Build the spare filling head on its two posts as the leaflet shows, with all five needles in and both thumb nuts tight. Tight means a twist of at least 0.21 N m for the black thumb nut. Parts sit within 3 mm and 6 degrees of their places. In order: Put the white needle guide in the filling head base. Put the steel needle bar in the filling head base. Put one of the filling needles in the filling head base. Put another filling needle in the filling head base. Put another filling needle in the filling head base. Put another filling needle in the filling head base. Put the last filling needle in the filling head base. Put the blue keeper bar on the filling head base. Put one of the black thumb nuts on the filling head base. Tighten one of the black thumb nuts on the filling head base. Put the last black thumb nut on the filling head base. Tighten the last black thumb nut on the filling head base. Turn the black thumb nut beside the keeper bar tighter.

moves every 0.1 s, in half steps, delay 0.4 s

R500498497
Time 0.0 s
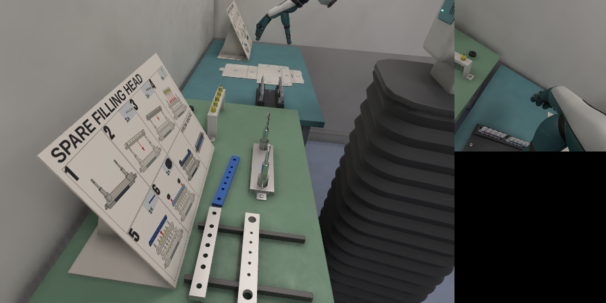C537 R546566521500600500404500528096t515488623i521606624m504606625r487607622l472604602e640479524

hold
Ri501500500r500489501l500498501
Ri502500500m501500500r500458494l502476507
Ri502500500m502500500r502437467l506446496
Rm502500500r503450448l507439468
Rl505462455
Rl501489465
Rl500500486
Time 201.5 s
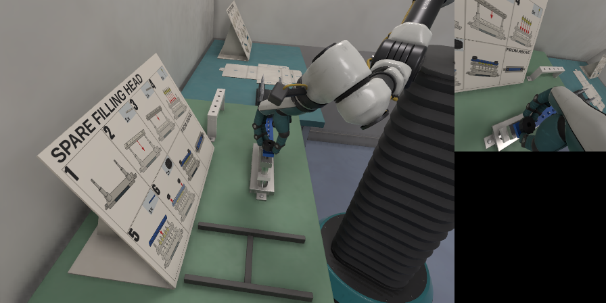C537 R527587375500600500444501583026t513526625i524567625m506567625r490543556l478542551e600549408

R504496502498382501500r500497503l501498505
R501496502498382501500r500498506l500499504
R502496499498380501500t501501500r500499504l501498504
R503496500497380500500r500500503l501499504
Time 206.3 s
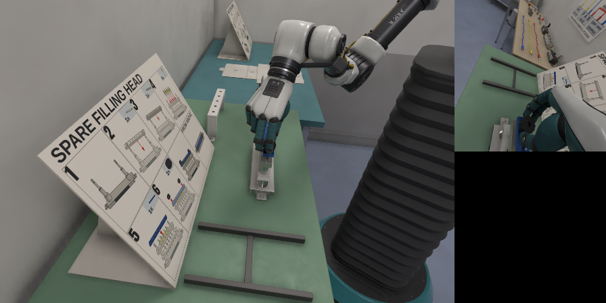C537 R527586375502600499433501426022t514528624i524565625m506565625r491541557l479540552e598569441

R502496499504620499500
R504496499504618499500
R504496499504614499500
R503496500504608499500
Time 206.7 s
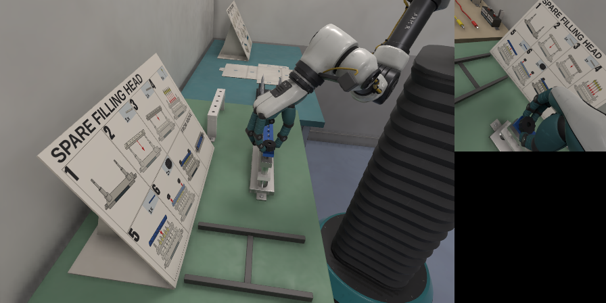C537 R527587375502600498400502498022t514528624i524565625m506565625r490542556l478542551e607567425

R503494500504572499500
hold
hold
R504496502500502497500
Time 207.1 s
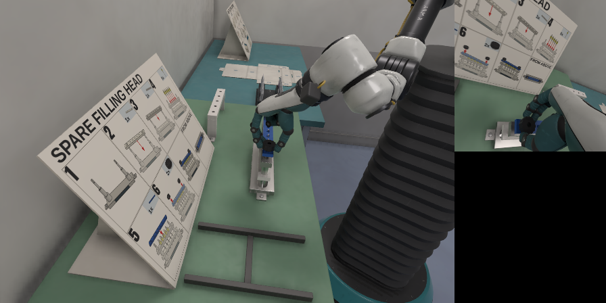C537 R527587375501600498428502569022t513528624i524564625m506564625r490542556l478542551e602553410

hold
hold
R503496500500498500500t502509498i499496499m500497499
Rt500501500i500499500m500499500
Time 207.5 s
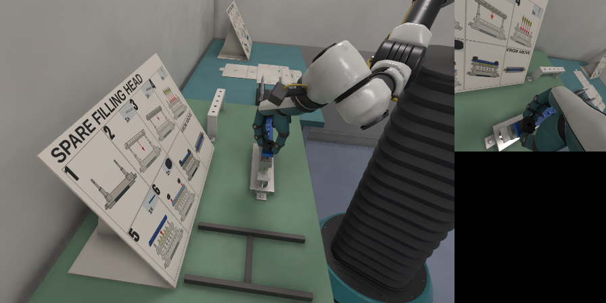C537 R527587375500600500445501584022t513528624i524564625m506565625r490542556l478542551e600549408

R504496499500496500500t500498500i500502500m500502500
R504496499500490500500t500496500i500504500m500504500
R504496499500458500500t500496500i500505500m500505500
R503498500500422500500
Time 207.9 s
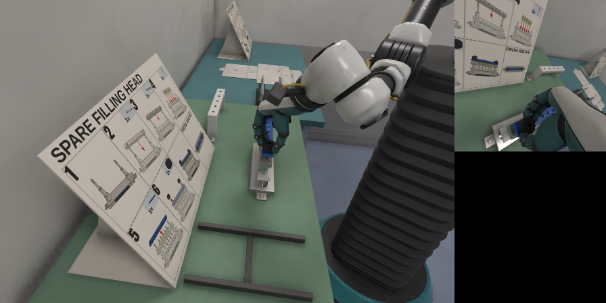C537 R527587375501600500446501584023t514527625i524565625m506565625r490542556l478542551e600549408

R504498502500398500500m500501500r500500501l500500501
R503496503498388501500t501500500r500500503l500498504
R503496503498382501500m501500500r500499503l500499503
R503496503498380501500r500498507l501498505
